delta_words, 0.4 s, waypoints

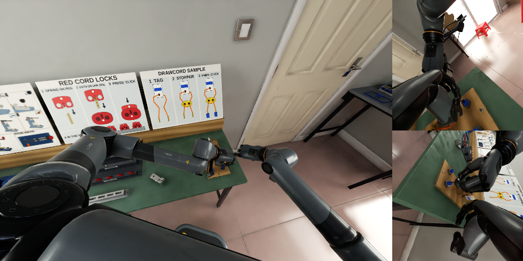R 257 609 368, 17 82 55, -96 0 29, 6, tips 18 31 108, 25 62 109, 6 44 74, -13 41 66. L 141 611 308, 4 99 11, -97 7 -23, 0, tips 17 -39 107, 24 -49 108, 6 -45 64, -14 -43 57. Base. Head 15 49. Camera 1456, 0 75 66, 100 0 0

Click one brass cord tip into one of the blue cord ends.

R right 0 close 1t500500500i500499500m500500500r500500500 L right 1 up 1 away 1t501494497i499505496m500500499r500500500
